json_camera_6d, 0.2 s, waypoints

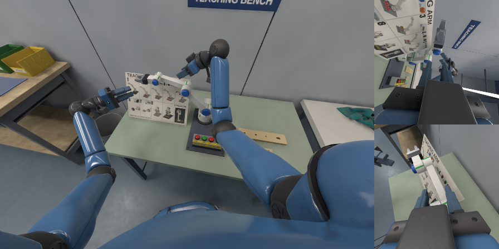R -26 -261 667, -66 9 75, 46 -73 50, 42. L -289 -165 660, 83 -44 33, 0 -60 -80, 25. Base. Camera 1507, 0 -60 -80
{"right": {"position": [-0.026, -0.261, 0.667], "rotation": [-0.593, -0.673, -0.443, 0.462, -0.734, 0.497], "gripper": 0.042}, "left": {"position": [-0.289, -0.165, 0.660], "rotation": [-0.555, -0.663, 0.502, -0.001, -0.603, -0.797], "gripper": 0.025}, "base": [0.000, 0.000, 0.000]}

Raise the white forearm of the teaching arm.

{"right": {"position": [-0.052, -0.267, 0.688], "rotation": [-0.650, -0.605, -0.459, 0.329, -0.769, 0.548], "gripper": 0.042}, "left": {"position": [-0.290, -0.165, 0.661], "rotation": [-0.558, -0.661, 0.503, -0.002, -0.605, -0.797], "gripper": 0.025}, "base": [0.000, 0.000, 0.000]}
